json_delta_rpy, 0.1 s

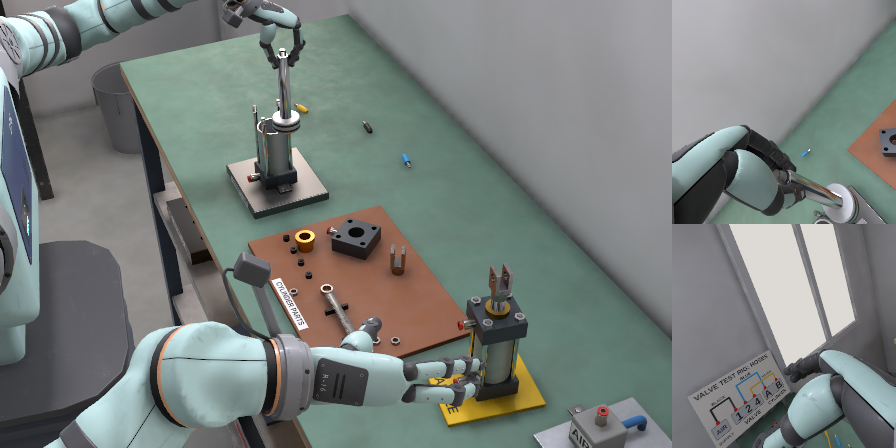R 411 -417 491, 72 57 -39, 63 -77 4, 81, tips 13 -10 103, 18 89 104, 3 90 105. L 463 442 305, 0 -1 -100, -99 -13 0, 12, tips 13 -25 104, 17 -50 105, 4 -50 105. Base. Camera 219 -938 1066, 18 76 -62, 97 -25 -3

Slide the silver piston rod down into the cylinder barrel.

{"left": {"position": {"x": -4.5, "y": 18.2, "z": 5.7}, "rotation": {"roll": 0.1, "pitch": 0.0, "yaw": 0.5}, "grip": 0.00}}
